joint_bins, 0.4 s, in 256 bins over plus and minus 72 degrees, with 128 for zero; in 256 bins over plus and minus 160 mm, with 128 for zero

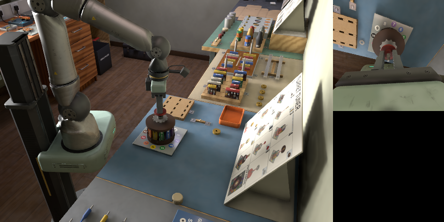R joints 2 -7 -3 126 0 62 -6, 363 -28 143, 0 0 -100, 3 -100 0, 21. Torso joints 371. Base. Camera 433 -862 703, -5 82 -57, 100 5 -1

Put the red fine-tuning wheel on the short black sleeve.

128 128 128 128 128 128 128 74 128 128 128 128
